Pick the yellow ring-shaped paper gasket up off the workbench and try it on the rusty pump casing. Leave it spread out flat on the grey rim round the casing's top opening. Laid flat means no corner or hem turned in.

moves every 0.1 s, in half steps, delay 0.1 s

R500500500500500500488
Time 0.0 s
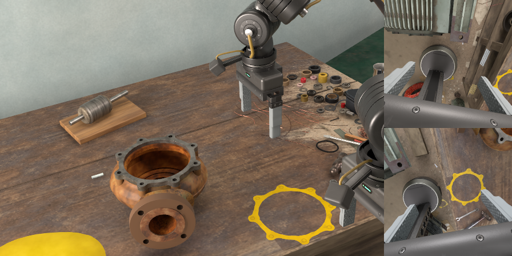C532 R522651494500600500461500592110e573573530 L549638389500600500461500592110e617558363

R505506505500502500500
R511514513500506500481
R521528527500514500500e515516529
R530544542500520500489e524518538
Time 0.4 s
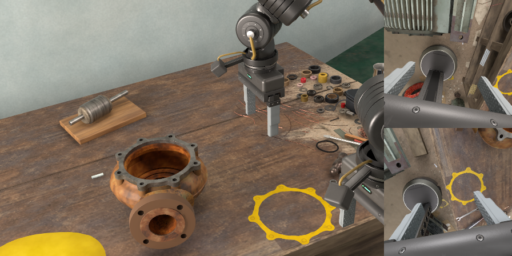C532 R523653496500600500464500593087e574574532 L549639388500600500461500592110e617558363

R538558555500526500500e531528551
R546568563500530500488e538534557
R551574569500532500500e540548563
R551576569500534500489e538554563
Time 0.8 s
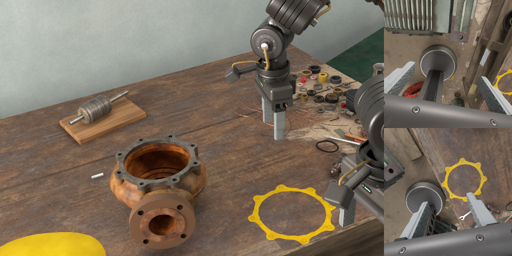C532 R532665508500600500482500598064e580579542 L549639389500600500461500592110e617558363

R550578566500534500500e538554557
R550580566502534499488 L501500498
R548580566502534499500
R548580566500534500500
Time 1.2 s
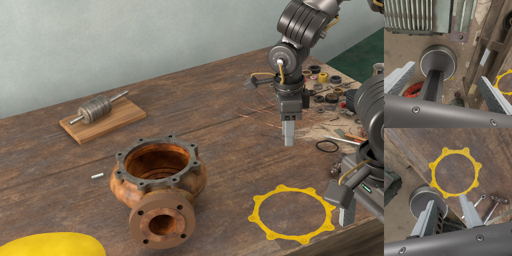C532 R542682522500600500507500600041e588591554 L549639389500600500461500592110e617558363

R546582563500534500500
R545586561502534501500
R544588558502532501500
R540590555502532501500
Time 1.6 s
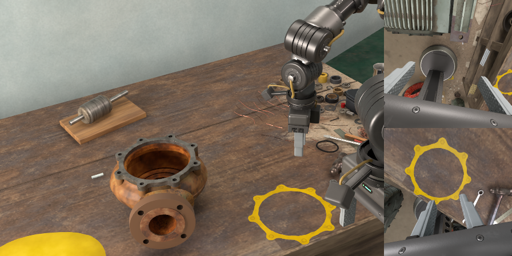C532 R552702536500600500533500594041e598602563 L549638389500600500461500592110e617558363

R538590550501532498500
R533590545500532500500
R526582534500528500500
R517570521502522501500
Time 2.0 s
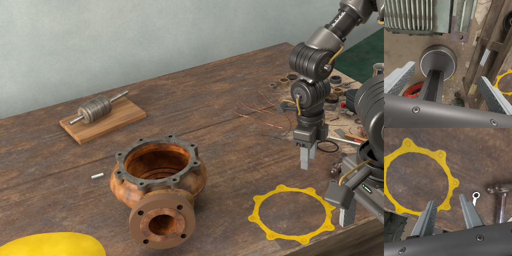C532 R559719544500600500552500586041e599606565 L549639388500600500461500592110e617558362

R511552513502518501500
R505536505500512500500
R502520501500506500500
hold
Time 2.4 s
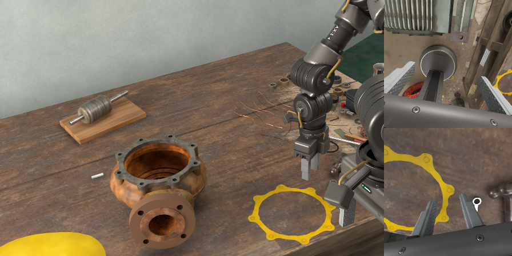C532 R560729547500600500561500579041e596612566 L549639388500600500461500592110e617558363

hold
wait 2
R500502500
R502516501
R502532501
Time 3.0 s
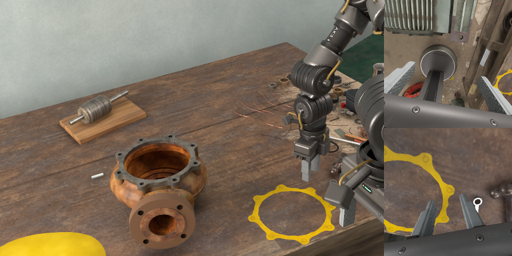C532 R561730547500600500561500579041e595614566 L549639388500600500461500592110e617558363

R502542501500502500500
R502546499
R501540498
R500532500
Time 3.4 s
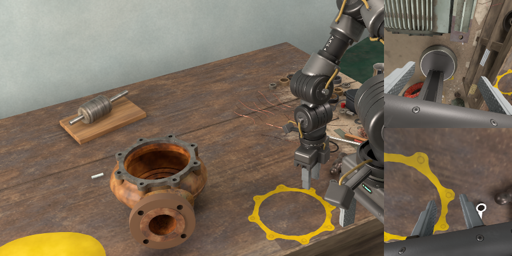C532 R561739547501600500562500579041e591620566 L549639389500600500461500592110e617558363

R502522501
R500514500
R500508500
hold
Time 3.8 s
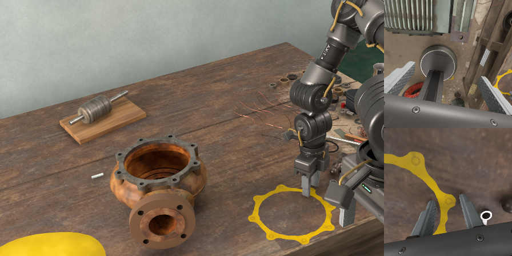C532 R561743547500600500562500579041e589622566 L549639388500600500461500592110e617558363

hold
R501502498
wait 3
R501502498500500500494
hold
R501500498
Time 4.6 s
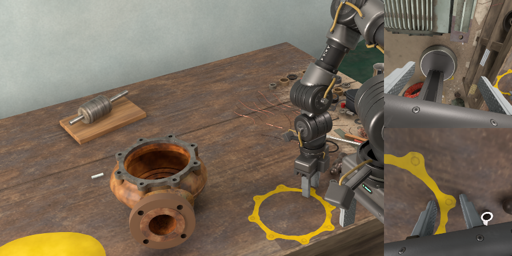C532 R561743547500600500562500579041e589622566 L549639388500600500461500592110e617558363

hold
R500502500500500500495
hold
hold
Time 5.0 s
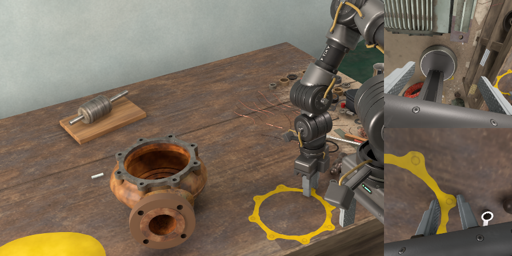C532 R561743547500600500562500579031e589622566 L549639388500600500461500592110e617558363

hold
R500500500
R500498500
R500494500
R502484499
R502474499
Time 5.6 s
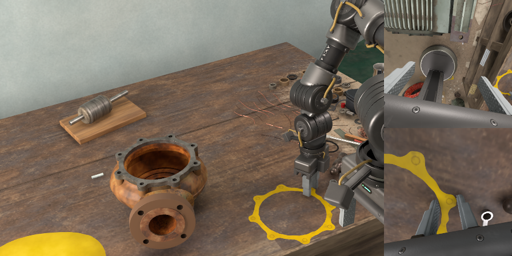C532 R561743547500600500562500579031e589622566 L549639389500600500461500592110e617558363

R501458498
R501442496
R501424496
R502412494498500501500
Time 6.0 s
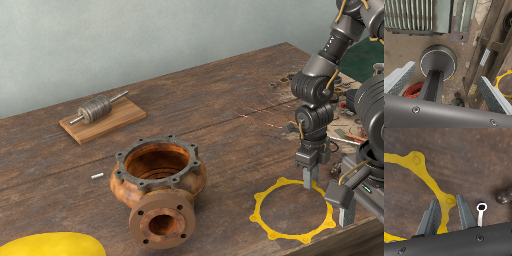C532 R561735546500600500562500579030e593616566 L549639389500600500461500592110e617558363

R502400494
R500392494495500503500
R496388493495500503500
R491388493493502504500
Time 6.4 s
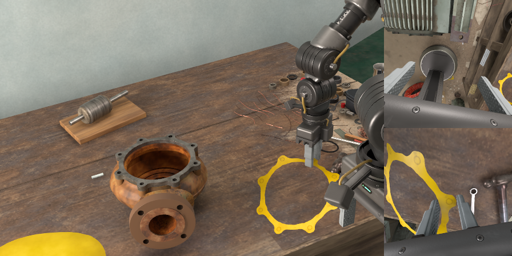C532 R561715545499600499562502579030e603602564 L549639388500600500461500592110e617558363

R485386494492502506500
R479386494490504507500
R471390494490506507500
R462392495487508509500
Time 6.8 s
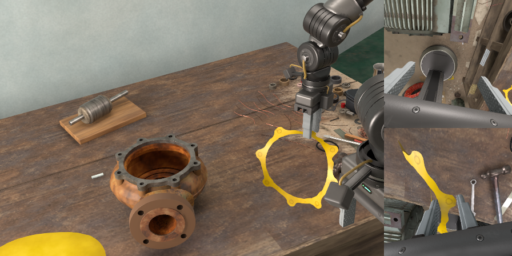C532 R559692544494600494563509577031e615589558 L549639388500600500461500592110e617558363

R451398496487508509500e523488492
R440406498487510511500e509520513
R428414498487512511500e486528519
R417424499487514511500
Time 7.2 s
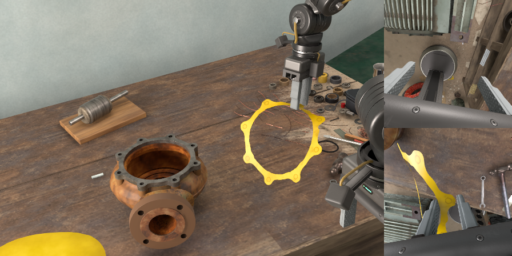C532 R549670543487598486567519572030e620585556 L549639388500600500461500592110e617558363

R404436500488516511500
R399448498490516512500
R393458496490516512500
R388466497490516512500
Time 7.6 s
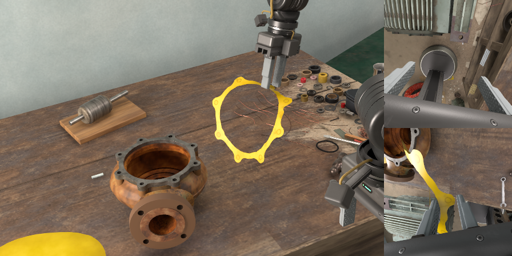C532 R531656543478595480572530563030e611586556 L549639389500600500461500592110e617558363

R384476498490516512500e415528501
R384486498493516510500e409536499
R382492497495514509500e404530487
R382496497498514508500e402518472
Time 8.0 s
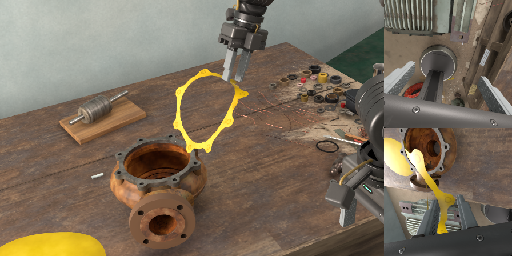C532 R508650543469592477576539552030e593590556 L549639389500600500461500592110e617558363

R383498496498512506500e401510459
R385500494499510504500e401506447
R393504494499508504500e405504440
R401506497499508504500e410510437
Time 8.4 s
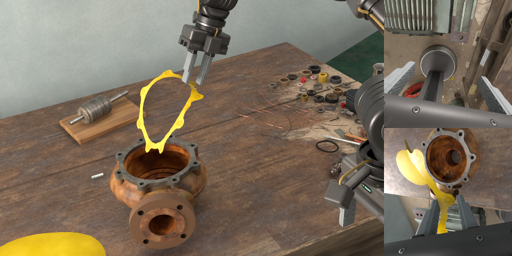C532 R484650542464591478579542545030e572592547 L549639388500600500461500592110e617558363

R416504497501506502500e418518439
R428504496501504502500e423524441
R447504497e440524449
R463502500e453522460
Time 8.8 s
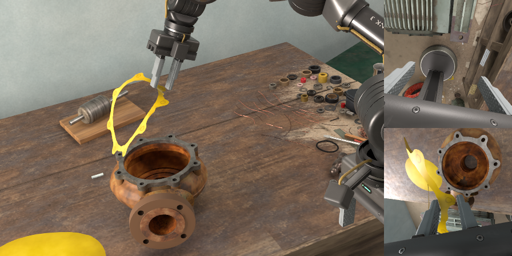C532 R465651542462590480580543542030e551596531 L549639388500600500461500592110e617558363

R477500500e470516473
R490500499e484512485
hold
R500498500
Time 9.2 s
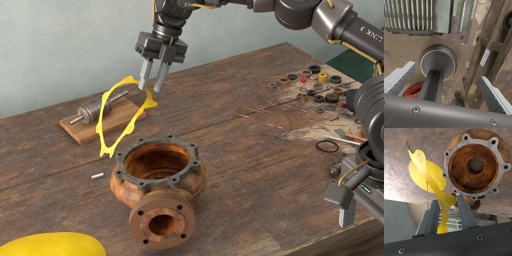C532 R460652541462590480580543542030e546598527 L549639388500600500461500592110e617558363

hold
hold
hold
R500500500
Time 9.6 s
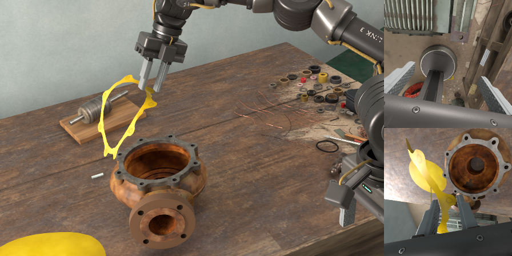C532 R460652541462590480580543542030e546599527 L549639388500600500461500592110e617558363

hold
hold
hold
hold
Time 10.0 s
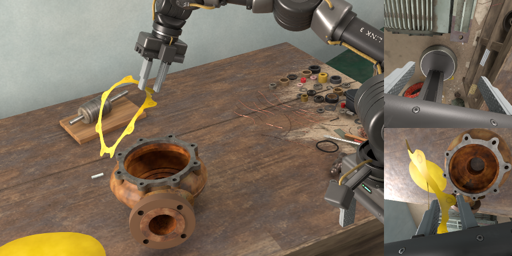C532 R460652542462590480580543542030e546599527 L549639388500600500461500592110e617558363

hold
hold
hold
hold
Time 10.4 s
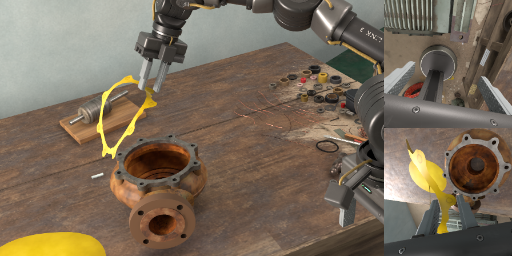C532 R460652542462590480580543542030e546599527 L549639388500600500461500592110e617558363

hold
hold
hold
hold
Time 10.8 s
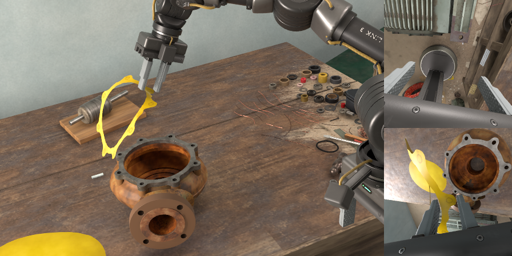C532 R460652542462590480580543542030e546599527 L549639388500600500461500592110e617558363

hold
hold
hold
hold
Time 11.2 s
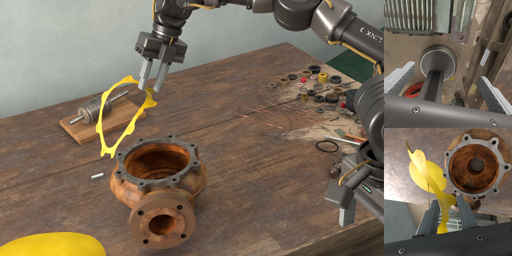C532 R460652542462590480580543542030e546599527 L549639388500600500461500592110e617558363

hold
hold
hold
R505506504
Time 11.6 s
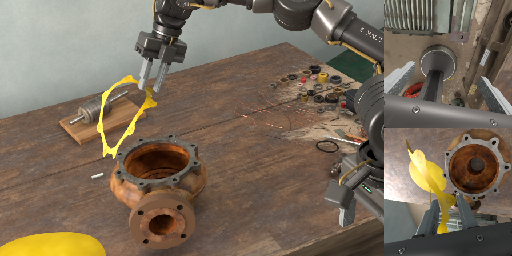C532 R460652542462590480580543542030e546599527 L549639388500600500461500592110e617558363

R513516506
R520528510e520516539
R523538513e522524546
R521544512
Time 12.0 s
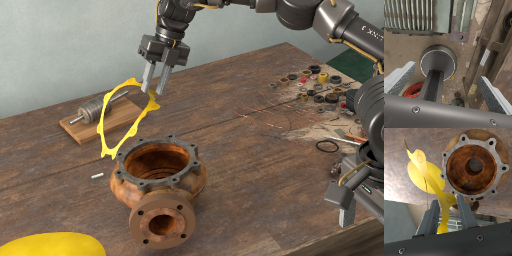C532 R462655543462590480580543542030e549600531 L549639388500600500461500592110e617558363

R519546507
R513548504
R510546503
R506538502
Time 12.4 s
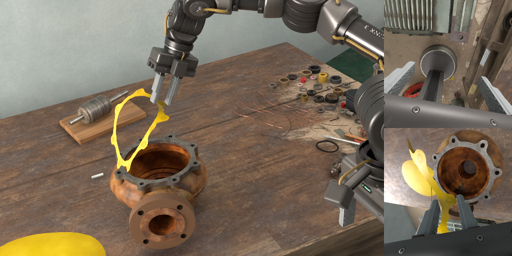C532 R466666545462590480580543542030e554607541 L549639389500600500461500592110e617558363

R504526501
R509520505501502496500
R516518509504502493500
R528524512508500488500
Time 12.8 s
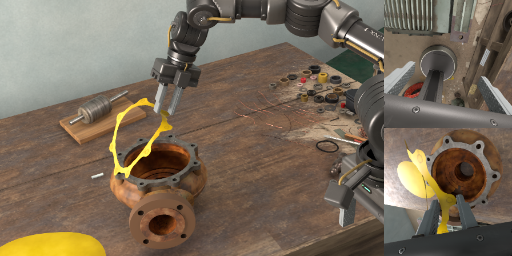C532 R467671545462591480581542541030e555609543 L549639389500600500461500592110e617558363

R537536517509500482500
R544556521513500475500
R547570524515500471500
R545578523515500471500
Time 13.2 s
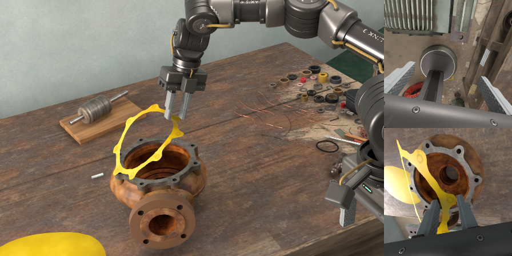C532 R474679549474596487585529544030e553610541 L549638388500600500461500592110e617558363

R538578519514500473500
R527568514513500477500
R520558510510500480500
R512540503508500488500
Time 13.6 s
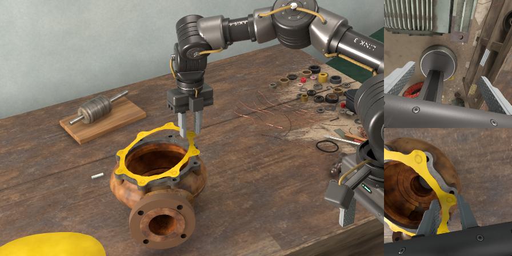C532 R482696553495600497589506545030e544616534 L549639389500600500461500592110e617558363

R506526502504500493500
R500512500
R496506499501500498500
R493504496
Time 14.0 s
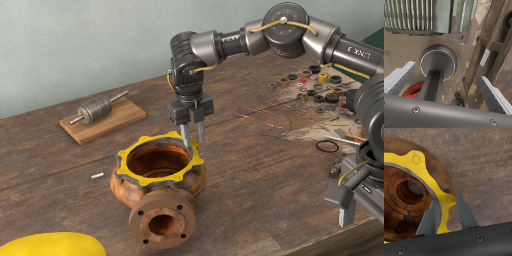C532 R483701554500600499589500546030e542618532 L549639388500600500461500592110e617558363

R493504494
hold
hold
hold
